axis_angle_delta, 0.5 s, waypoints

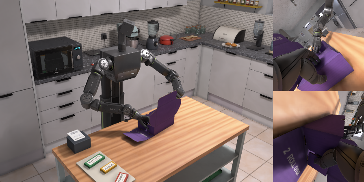R 540 -126 38, 82 -1 -57, -9 99 -15, 0, tips 12 33 104, 17 43 106, 1 41 105, -10 40 101, -24 39 92. L 487 80 72, 3 -34 -94, -12 93 -34, 42, tips 13 -12 104, 18 -66 105, 3 -66 105, -11 -67 102, -23 -69 92. Base. Camera 1777 -1238 1107, -71 57 -42, 62 78 1

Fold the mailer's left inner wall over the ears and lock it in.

right position: 0.1 -0.1 -0.4; rotation: -0.20 0.93 -0.31 0.5; thumb: 0.5 3.4 -2.0; index: -0.1 -2.5 -1.5; middle: 0.3 -0.9 -0.5; ring: 0.0 -0.2 -0.1; little: 0.0 0.0 0.0
left position: 0.1 -0.4 -3.7; rotation: 0.99 0.11 0.00 21.1; gripper: 4.2; thumb: 0.0 0.0 0.0; middle: 0.0 0.0 0.0; ring: 0.0 -0.1 0.0
base: 0.0 0.0 0.0
